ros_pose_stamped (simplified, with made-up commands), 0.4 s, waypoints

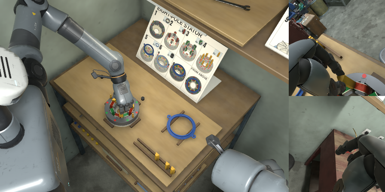R 555 -242 495, 0 0 -100, 100 0 0, 71, tips 17 -13 122, 29 105 124, 6 44 75, -13 40 67. L 361 299 111, -2 -1 -100, -11 99 -1, 0, tips 16 -34 123, 24 -56 125, 6 -45 64, -14 -43 57. Base. Camera 241 -393 1200, 17 55 -82, 95 -31 -1
right_pose: {position: {x: 0.5548, y: -0.2424, z: 0.4949}, orientation: {x: -0.707, y: -0.707, z: 0.000, w: 0.000}}
right_gripper: {position: 0.0709}
right_thumb: {thumb_x: 0.0168, thumb_y: -0.0130, thumb_z: 0.1218}
right_index: {index_x: 0.0290, index_y: 0.1049, index_z: 0.1235}
right_middle: {middle_x: 0.0056, middle_y: 0.0441, middle_z: 0.0754}
right_ring: {ring_x: -0.0131, ring_y: 0.0398, ring_z: 0.0673}
left_pose: {position: {x: 0.3607, y: 0.2986, z: 0.1109}, orientation: {x: 0.054, y: -0.998, z: 0.004, w: 0.010}}
left_gripper: {position: 0.0003}
left_thumb: {thumb_x: 0.0165, thumb_y: -0.0337, thumb_z: 0.1233}
left_index: {index_x: 0.0243, index_y: -0.0558, index_z: 0.1250}
left_middle: {middle_x: 0.0056, middle_y: -0.0452, middle_z: 0.0637}
left_ring: {ring_x: -0.0135, ring_y: -0.0425, ring_z: 0.0567}
base: {forward: 0.0000, left: 0.0000, turn_left: 0.000}

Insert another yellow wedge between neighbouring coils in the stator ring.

right_pose: {position: {x: 0.5540, y: -0.2434, z: 0.4944}, orientation: {x: -0.707, y: -0.707, z: 0.000, w: 0.000}}
right_thumb: {thumb_x: 0.0168, thumb_y: -0.0127, thumb_z: 0.1219}
right_index: {index_x: 0.0291, index_y: 0.1059, index_z: 0.1235}
right_middle: {middle_x: 0.0056, middle_y: 0.0441, middle_z: 0.0753}
right_ring: {ring_x: -0.0131, ring_y: 0.0397, ring_z: 0.0676}
left_pose: {position: {x: 0.3591, y: 0.2958, z: 0.0927}, orientation: {x: 0.049, y: -0.999, z: 0.005, w: 0.005}}
left_gripper: {position: 0.0001}
left_thumb: {thumb_x: 0.0203, thumb_y: -0.0469, thumb_z: 0.1192}
left_index: {index_x: 0.0233, index_y: -0.0430, index_z: 0.1197}
left_middle: {middle_x: 0.0056, middle_y: -0.0452, middle_z: 0.0636}
left_ring: {ring_x: -0.0134, ring_y: -0.0426, ring_z: 0.0566}
base: {forward: -0.0001, left: 0.0001, turn_left: 0.001}
